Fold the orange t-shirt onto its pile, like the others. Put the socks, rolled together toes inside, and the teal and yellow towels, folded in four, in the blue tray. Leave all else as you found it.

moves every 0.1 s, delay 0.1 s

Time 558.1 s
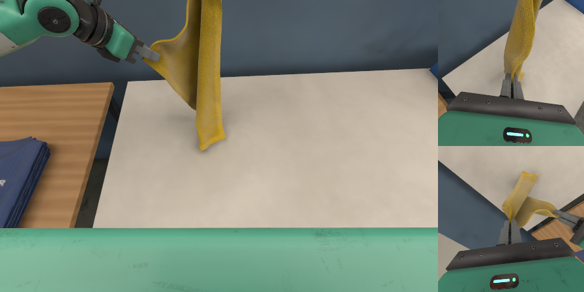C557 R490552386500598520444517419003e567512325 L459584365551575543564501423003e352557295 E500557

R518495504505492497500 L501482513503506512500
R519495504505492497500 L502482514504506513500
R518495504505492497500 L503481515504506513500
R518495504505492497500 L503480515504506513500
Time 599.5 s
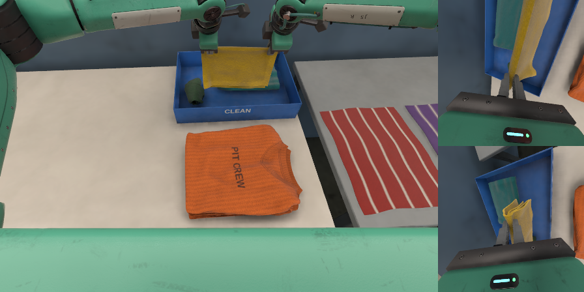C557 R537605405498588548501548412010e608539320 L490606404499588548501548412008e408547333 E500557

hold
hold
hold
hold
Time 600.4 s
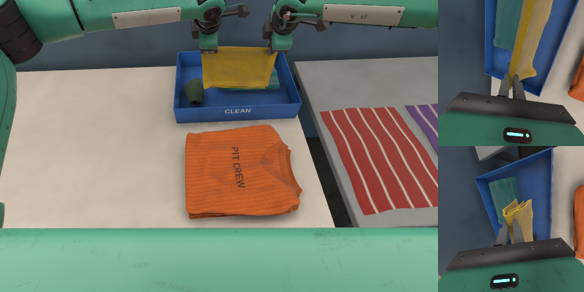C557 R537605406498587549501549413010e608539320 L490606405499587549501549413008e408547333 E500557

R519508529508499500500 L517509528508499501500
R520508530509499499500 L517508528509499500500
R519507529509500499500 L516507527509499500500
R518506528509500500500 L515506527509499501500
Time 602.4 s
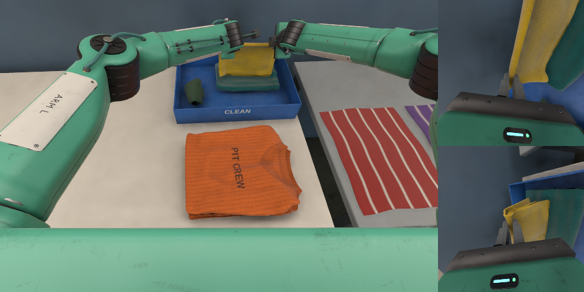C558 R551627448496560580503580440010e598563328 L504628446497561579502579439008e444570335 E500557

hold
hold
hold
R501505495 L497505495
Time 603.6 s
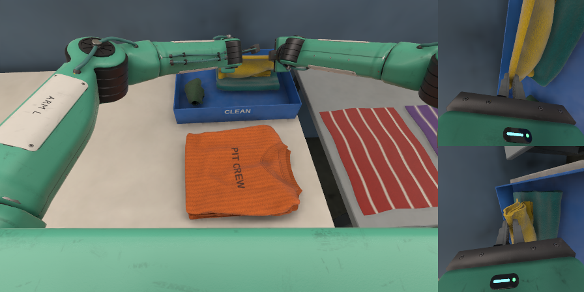C557 R551635438496562578503579438010e604566325 L504636436497562579502579438008e437571336 E500557

R503505479498501499500 L498505480498499500500
R503507479496501499500e505497498 L497507480496499500500
R503507480494501499500 L497507480494500500500
R503507480493501499500 L498508480493500500500
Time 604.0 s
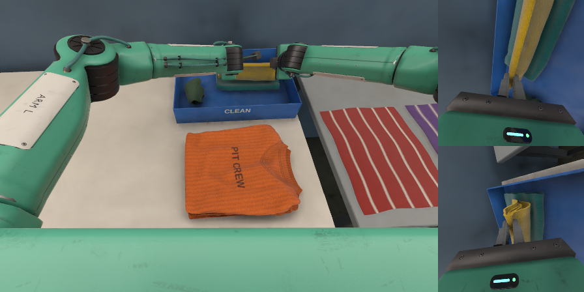C557 R552637430496565576502576435010e609565322 L504638428497566575503575434008e433570336 E500557

R503507479492500498500 L498507480493499500500e496499499
R503508479492500498500 L498508479493499500500e498499500
R503507481493501499500 L498507481493499500500
R502505487 L498505487495499500500
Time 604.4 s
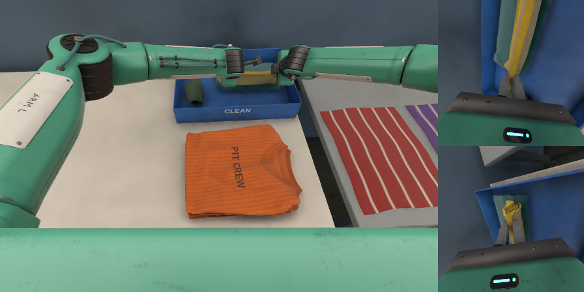C557 R552641421497573568503568427010e611563321 L505642419497573568503568427008e430570336 E500557

R502501495498500499500
hold
hold
hold
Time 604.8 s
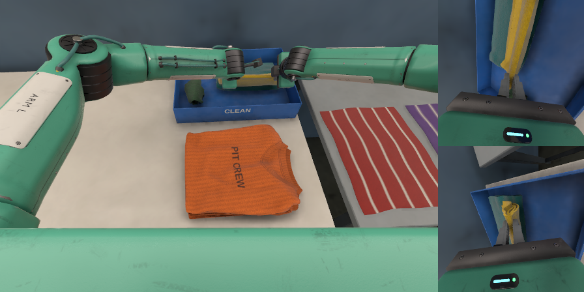C557 R552642420497575566503566425010e612563320 L505643417497575566503566425008e430570336 E500557

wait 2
R502507493495501499500 L497506493495500500500
R502515487491501499500 L497514487490500500500
R502517484489500499500 L497518485489499499500
R502517484488500499500 L498518484489499499500
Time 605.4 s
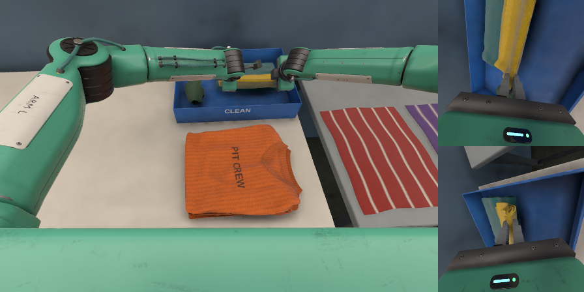C557 R552646416497580560503560420010e611563321 L505647414498581559503559420008e430571336 E500557

R502518484487500499500 L498519484488499500500
R502519484487500498500 L498519484487500500500
R502518484487500498500 L498518484486500500500
R502517484487500498500 L498518484487499499500
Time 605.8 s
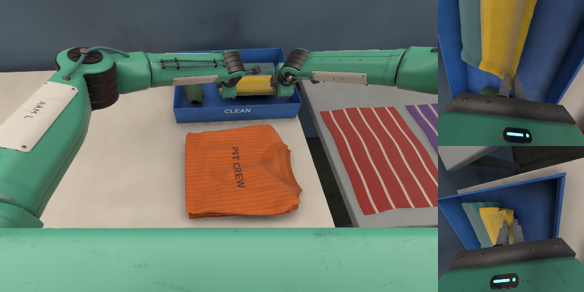C557 R553654410497590544504544410010e609564322 L505655408499590544503544410008e430576335 E500557

R502514486488501499500 L498515486488499500500e510508498
R502511488490501499500 L497512488489500500500
R502510489490500499500 L497509489490500500500
R502509489490500499500 L497510488490499500500
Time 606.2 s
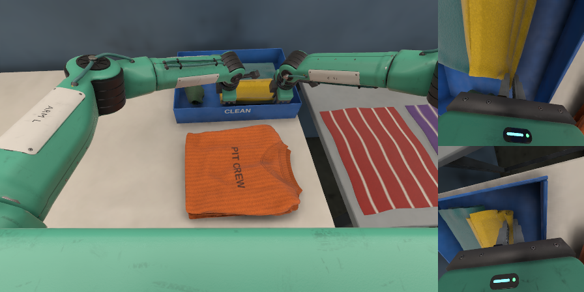C557 R553661405498596529504529404009e607567323 L505662403499596529504529404008e433579335 E500557

R502507488490500498500 L498508487490499500500
R502505486490500498500 L498506486490500500500
R502503490493500499500 L498503490493500500500
hold
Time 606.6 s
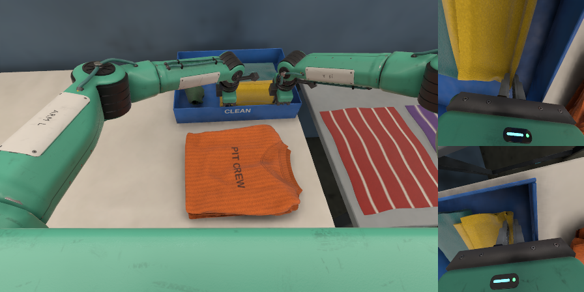C557 R553664400499599516504516401010e604569324 L506665398500599516504516401008e435582334 E500557

R501500498
hold
R501500498499500499500
R502500495496500499500 L497501495496500500500
R502501493493500499500e491501504 L497501493492499500500
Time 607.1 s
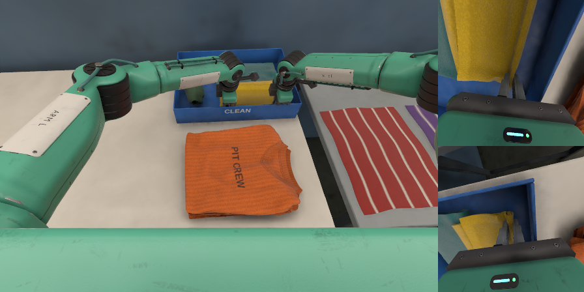C557 R553664400499599514504514401010e604569324 L506665398500599515504515401008e435583334 E500557

R502501492492500499500 L497501492491499500500
R502501493492500498500 L497501491492500500500
R501501496497498499500 L497501493495499501500
R501501501503497500500 L497501497499498501500
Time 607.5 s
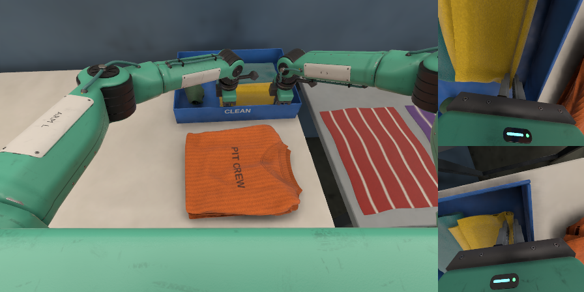C557 R553665398499600505504505400010e602569326 L506665396501600505504505400008e437584334 E500557

R501501504506497500500 L498501498501498501500
R501501505506498500500 L497501499501498501500
R501501506506497500500 L497501499501498501500
R501501506507497500500 L497501499501498500500
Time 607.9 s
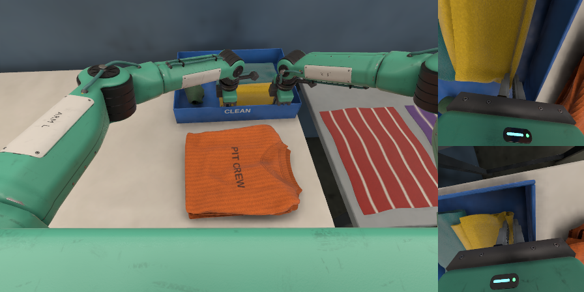C557 R553665400498599511508511401009e603569325 L506665396500600506506506400008e437584334 E500557

R501501505507497499500 L497501499501498500500
R501501505507498499500 L497501499501498501500
hold
R501500501501499500500
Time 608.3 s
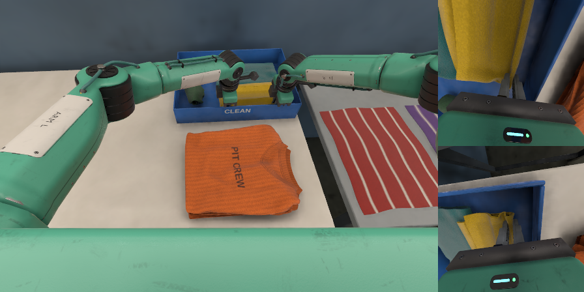C557 R553665402498598521511521403010e605569324 L506665396500600508509508401008e436584334 E500557

hold
hold
hold
R501500496497502499500
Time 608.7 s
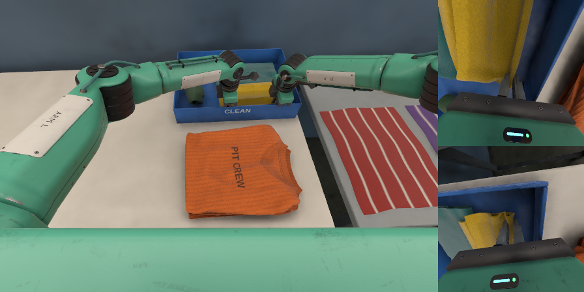C557 R553665403497598521512522403010e605569324 L506665396500600508509508401008e436584334 E500557

R501500492494503499500 L497501498499501500500
R501500491492503498500 L497501498499502500500
R502500490492503498500 L497501497499502501500
R502500489492504499500 L497501497499502501500
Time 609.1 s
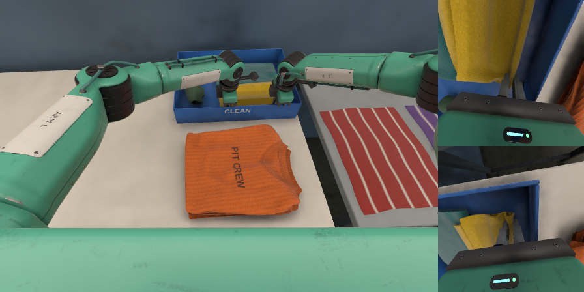C557 R553665400498599513508513401010e604569325 L506665396500600508507508401008e436584334 E500557

R502500490492504499500 L497500497499502500500
R502500493494502499500
hold
R501500498 L497501498499500501500
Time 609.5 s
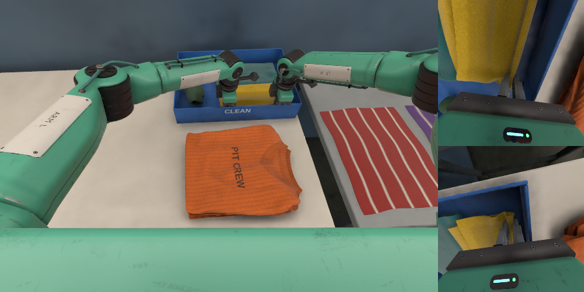C557 R553665397499600505504505400010e602570325 L506665395501600507504507400008e436584334 E500557

hold
hold
R501500498499500499510 L497501498499500500505
hold
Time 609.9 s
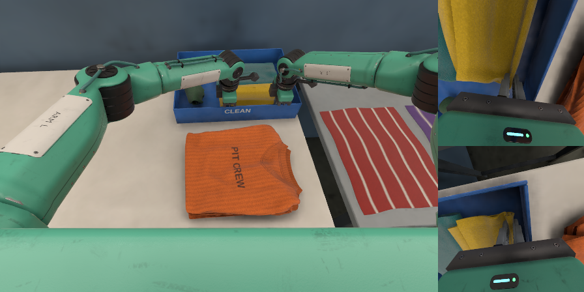C557 R553665397499600504504504400010e602570325 L506665395500600507504507400009e436584334 E500557

R500500499500500499500 L497500498499499501506
R500499499500500499497
R500498499 L499498499500500500500
R499498499500500500500
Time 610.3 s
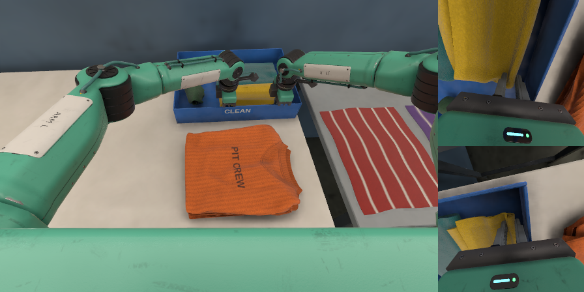C557 R554665397500600504504504400017e602570325 L505665395499600506505506400019e436584334 E500557

R499499499
hold
hold
R499499499500500500503
hold
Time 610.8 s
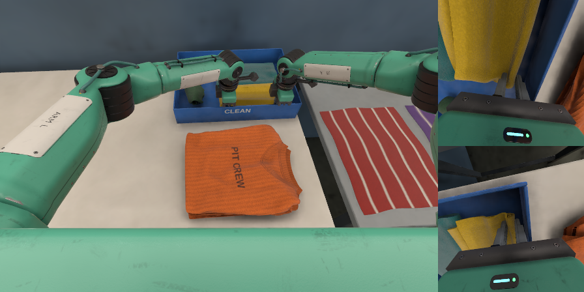C557 R554665397500600504504504400017e602570325 L505665395500600506504506400019e436584334 E500557

hold
R500499499500500500497
hold
hold
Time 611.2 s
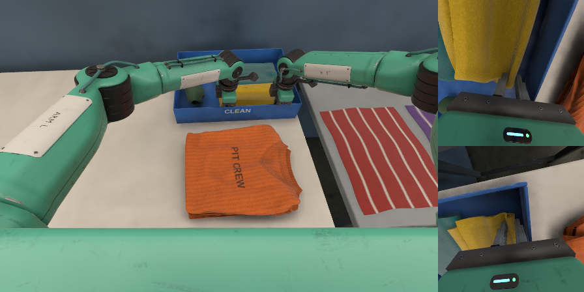C557 R554665397499600504504504400017e602570325 L505665395500600506504506400019e436584334 E500557

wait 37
R499498499 L499498499
R499494499 L499494499
R499489499 L499489499
R500486499 L499486499
R499485499 L499485499
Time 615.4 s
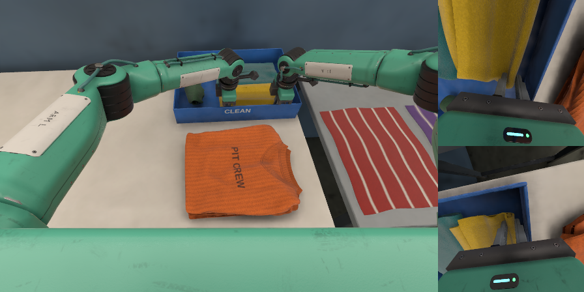C557 R554663397499600504504504400017e603569325 L505663395500600506504506400019e435583334 E500557

R499485500 L499485500e502491502
R499485501500500499503 L499485500
R500482501 L500482500
R499478501500500500504 L500478501500500500503
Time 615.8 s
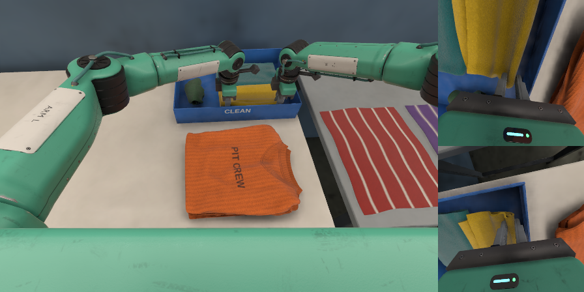C557 R554657397500600504504504400018e604565325 L505657395500600506504506400019e434579335 E500557

R499475501 L499475501
R499475500500500500513 L499475500500500500517
R499472501 L499472501
R499469502500500500514e498484501 L499469501500500500527e503494502
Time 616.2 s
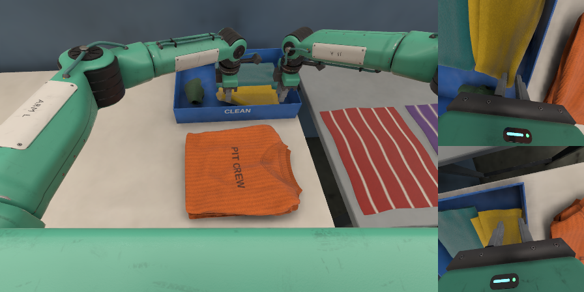C557 R554647398500600504504504400035e605561324 L505648396499600506504506400023e433574336 E500557

R499468501 L499467501e500483501
R499469501 L499470501e502479502
R499480500 L499481500
L499494499
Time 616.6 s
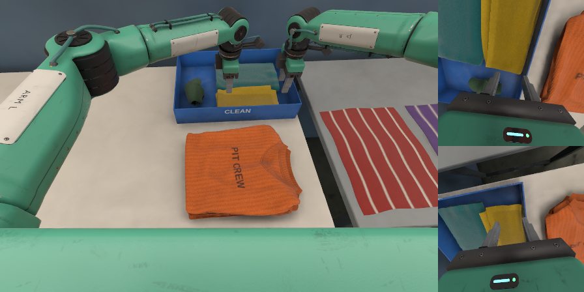C557 R554634399500600504504504400049e606554324 L505635397499600506505506400050e432567336 E500557

hold
L499499499
hold
hold
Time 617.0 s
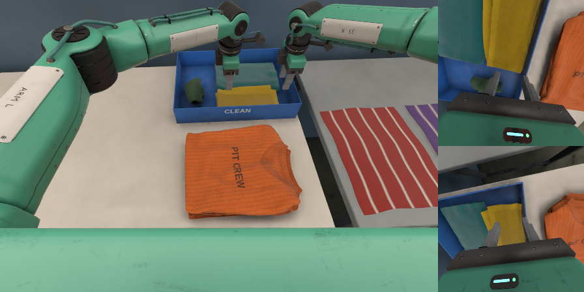C557 R554633399500600504504504400049e606553323 L505633397499600506504506400050e432566336 E500557

hold
L498499498
R498499499
R498498498 L498499499
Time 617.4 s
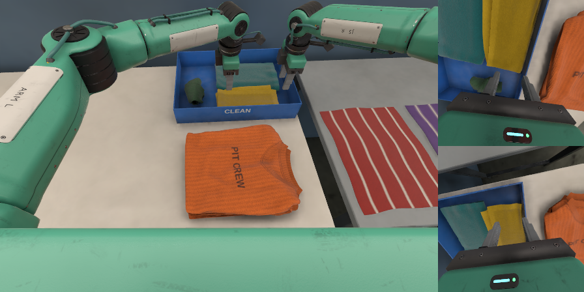C557 R554633399500600504504504400049e606553323 L505633397499600506504506400050e432566337 E500557

hold
hold
R503491493501500500512 L486490492501500500512
R507482488502500500524 L473481486501500500524
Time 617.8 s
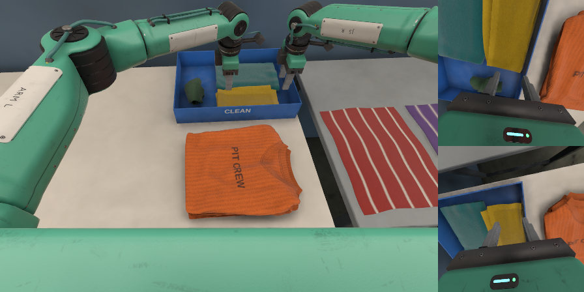C557 R554632399500600504504504400049e606553323 L505633397499600506504506400050e431566337 E500557

R507477485 L465477484501500499500
R506478484501500500514 L466478484501500499512
R508480485501500500500 L467478485501500500500e465486494
R509480486502500500512 L468479485501500501512
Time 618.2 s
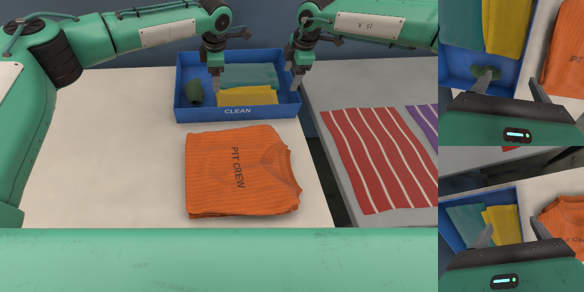C557 R557624394500600506504506400086e613548319 L492625392500600508504508400086e414562335 E500557

R509480486 L468479484
R508478486501500500512 L468479484500500500512
R507479485501500500500 L467478485
R507480486502500500500e510490490 L469480486501500500500
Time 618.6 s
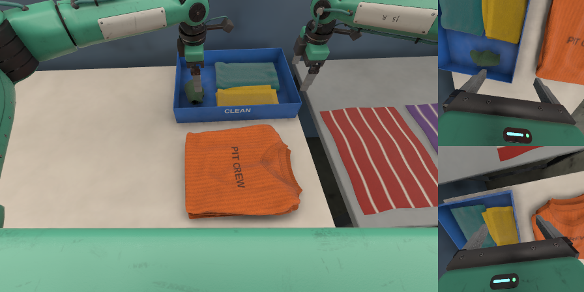C557 R561615388499600509504509400110e620544313 L478615385499600509504509401110e399556331 E500557

R504488491 L481488490
L493495496
hold
hold
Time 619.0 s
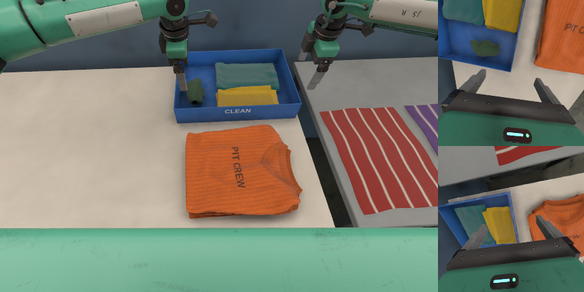C557 R563611385499599511504511401110e624541310 L470611382500599511504511401110e390554328 E500557

R500499499
hold
R501494493 L492496493
R505489485 L480492485
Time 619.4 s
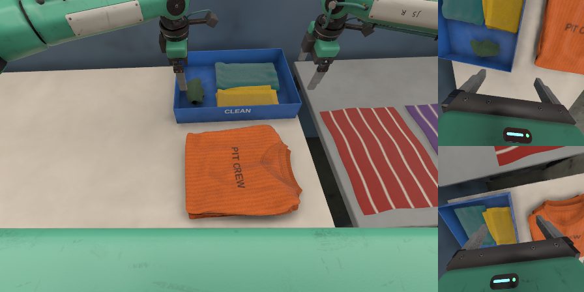C557 R563611385499599510504510401110e624541309 L470611382499599510504510401110e390553327 E500557

R508484479 L471488478
R508482477 L468487475e469493481
R508483477 L468488475
R509484479 L469488477
